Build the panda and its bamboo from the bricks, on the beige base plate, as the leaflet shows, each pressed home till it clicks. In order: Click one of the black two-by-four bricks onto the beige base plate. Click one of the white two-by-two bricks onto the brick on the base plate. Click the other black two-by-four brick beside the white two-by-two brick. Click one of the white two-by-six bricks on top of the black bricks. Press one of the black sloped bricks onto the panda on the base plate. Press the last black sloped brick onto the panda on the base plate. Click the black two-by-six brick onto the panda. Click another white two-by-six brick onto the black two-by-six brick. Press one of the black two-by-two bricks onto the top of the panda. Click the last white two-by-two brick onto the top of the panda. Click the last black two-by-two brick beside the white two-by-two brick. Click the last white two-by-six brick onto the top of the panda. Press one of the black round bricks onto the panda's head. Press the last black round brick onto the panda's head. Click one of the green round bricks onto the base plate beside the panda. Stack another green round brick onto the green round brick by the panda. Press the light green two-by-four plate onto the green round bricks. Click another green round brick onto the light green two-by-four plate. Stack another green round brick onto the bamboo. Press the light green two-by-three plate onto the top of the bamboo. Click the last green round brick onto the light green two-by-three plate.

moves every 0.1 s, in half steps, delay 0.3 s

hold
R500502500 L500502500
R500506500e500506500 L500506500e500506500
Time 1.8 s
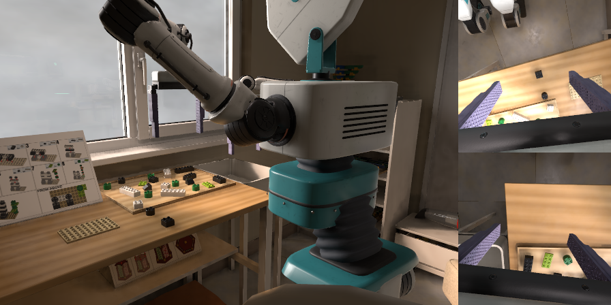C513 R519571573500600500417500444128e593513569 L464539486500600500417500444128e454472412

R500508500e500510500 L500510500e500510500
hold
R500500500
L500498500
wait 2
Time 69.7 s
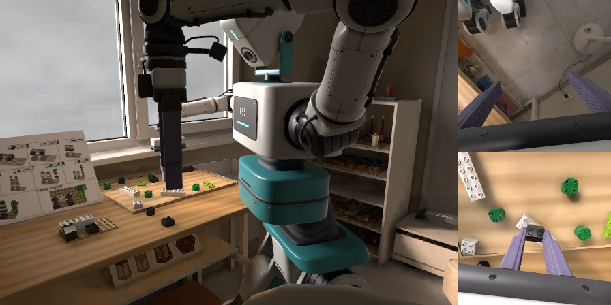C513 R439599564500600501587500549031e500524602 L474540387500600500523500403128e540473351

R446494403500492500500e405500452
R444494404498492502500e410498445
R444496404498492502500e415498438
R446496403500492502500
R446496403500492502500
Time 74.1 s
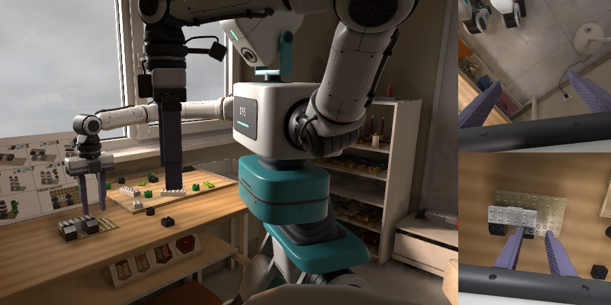C513 R398598496499600500579501561041e447526556 L474540387500600500523500403128e540473351

R533496606500530498500
R533498606502530498500
R533500606502532498500
R533500606500532498500
R533500606500530500500
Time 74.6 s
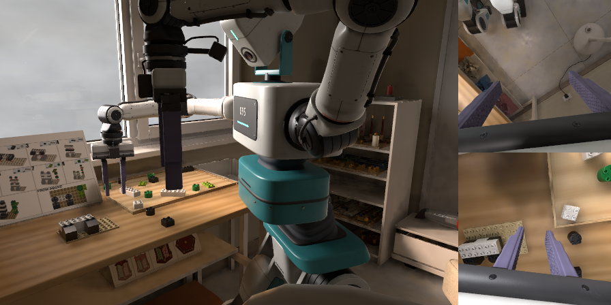C513 R407595524499600500593501536041e462525580 L474540387500600500523500403128e540473351

R533502606502530500500
R533502606502530498500
R533502606500530498500
R531502606500530500500
R531502606502532500500
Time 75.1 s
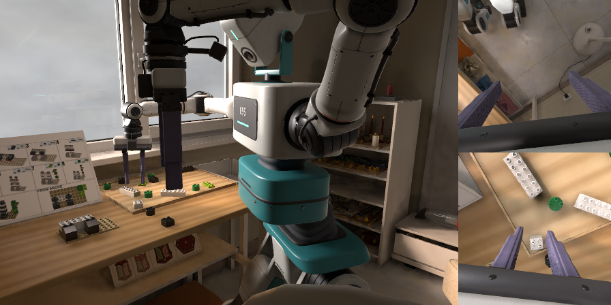C513 R416595554499600500600501507044e481525595 L474540387500600500523500403128e540473351

R531504606502532500500
R531504606500530500500
R533504608500530500500
R533504606500530498500
R533504606502530500500e535504507 Le500500500
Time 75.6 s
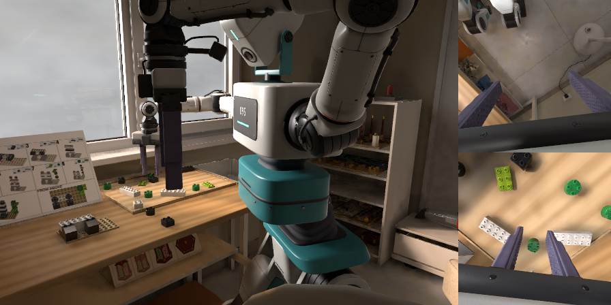C513 R424596583500600500598500478044e499523602 L474540387500600500523500403128e540473351

R531506606502530500500
R533506606500530500500
R533508606502530500500
R531508606502532500500
R531508606502532500500
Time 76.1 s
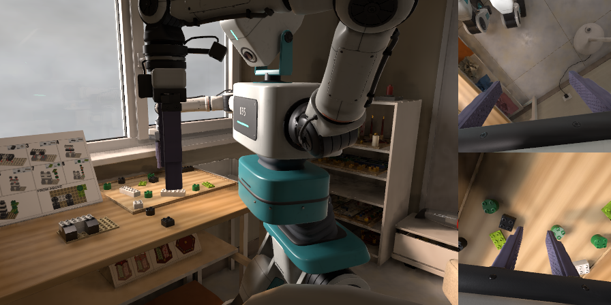C513 R433597612500600499587500451044e508523604 L474540387500600500523500403128e540473351

R533510606502530500500
R530514603502530500500
R526520589502528500500
R520524574502526500500
R511526547502518500500
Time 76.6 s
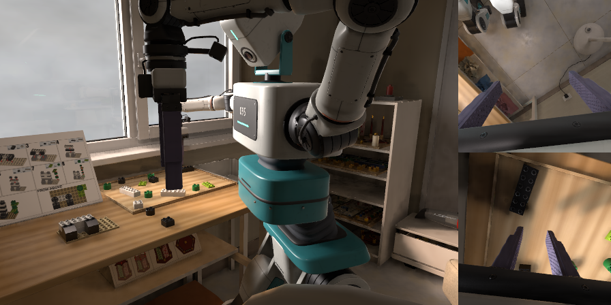C513 R443600641500600499569499428044e505523603 L474540387500600500523500403128e540473351

R503524520
R501516506
R500506502502500502500
hold
hold
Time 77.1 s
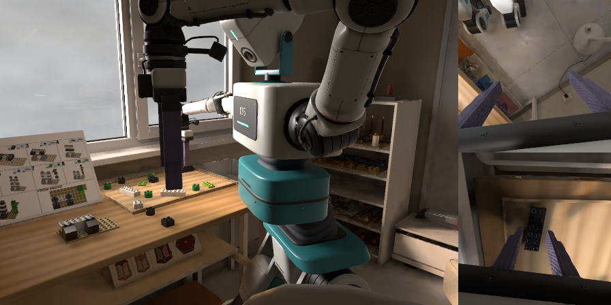C513 R447606654501600499557499418044e497525601 L474540387500600500523500403128e540473351

hold
hold
hold
R498500498
hold
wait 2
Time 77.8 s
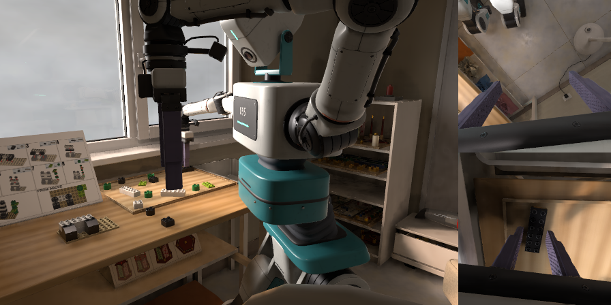C513 R447606654500600500557500417044e498525602 L474540387500600500523500403128e540473351

R502512500
R502524498500502500500
R500530500
R500528500
R502518500
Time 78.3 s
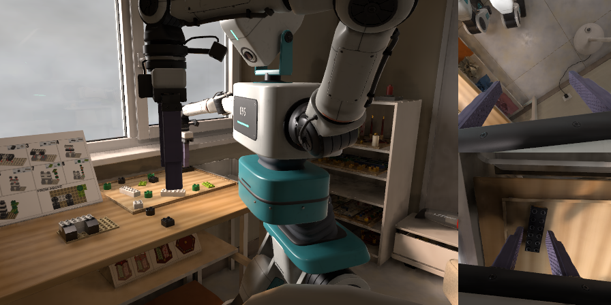C513 R447608654500600500556500417044e498525601 L474540387500600500523500403128e540473351

R500506500
hold
R500500500500500500460
R500500500500500500460
R500500500500500500460
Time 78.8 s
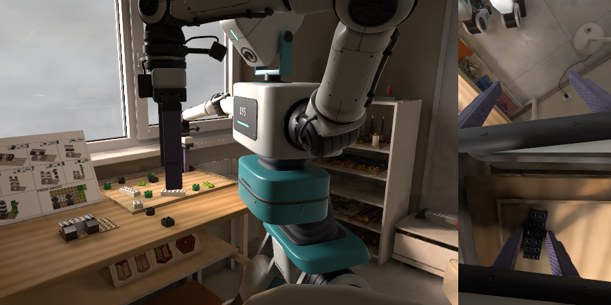C513 R447613654500600500556500417044e496526601 L474540387500600500523500403128e540473351

R500500500500500500464
hold
hold
R500484498
R496468490
R489466467
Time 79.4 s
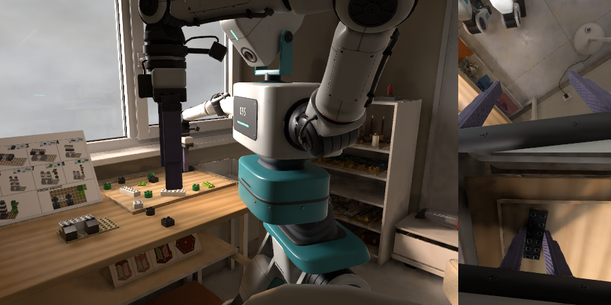C513 R447613654500600500556500417031e496526601 L474540387500600500523500403128e540473351

R478470441500498498500
R469474420
R465478406498498500500e528500508
R464480398498498500500e519502505
R464484398498498500500e505500503
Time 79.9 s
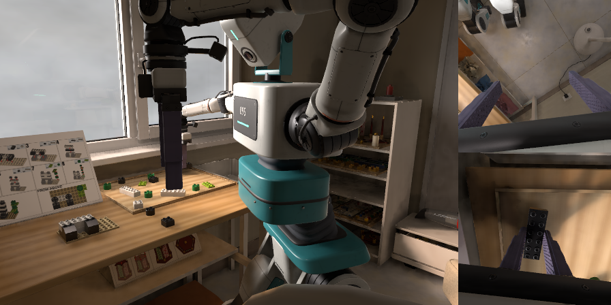C513 R443605645500600501556501417031e505523603 L474540387500600500523500403128e540473351

R462486399498496498500e492498499
R462488399e483500497
R462488399498498500500e477502496
R462490399498498500500
R462490399
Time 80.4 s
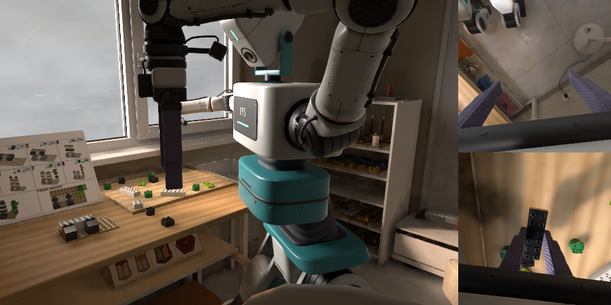C513 R433600618500600501558501419031e505523603 L474540387500600500523500403128e540473351

R464490398498496500500
R464490398
R462492399
R462492399500498498500
R462492399500496498500e437500475
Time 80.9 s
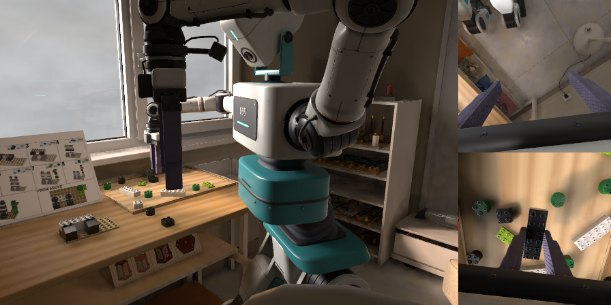C513 R423597590500600500560500420031e495524601 L474540387500600500523500403128e540473351

R462492399e439496471
R462492399498498500500e438496467
R462494401498498500500e437498461
R462494401500496500500e436498453
R462492399e435498447
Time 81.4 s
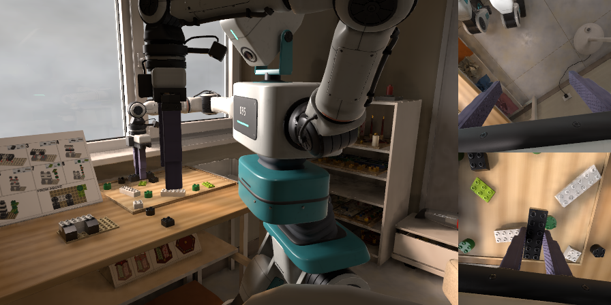C513 R412595562501600500562500421031e478524593 L474540387500600500523500403128e540473351

R462494399500498502500e436498443
R462494399498498502500
R462496399
R462496399498498500500
R462498399500496502500
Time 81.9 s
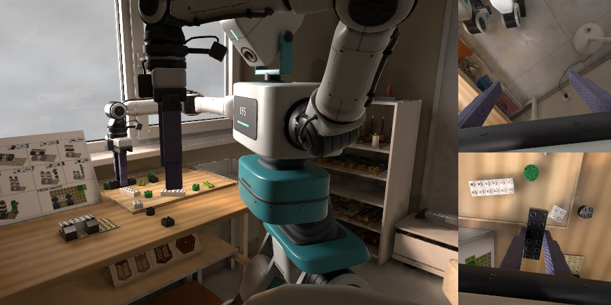C513 R402594535501600500564500423031e460524577 L474540387500600500523500403128e540473351

R462498399
R462500399500498502500e457496408
R462504401498498500500e465496404
R465508408498496500500
R473516429
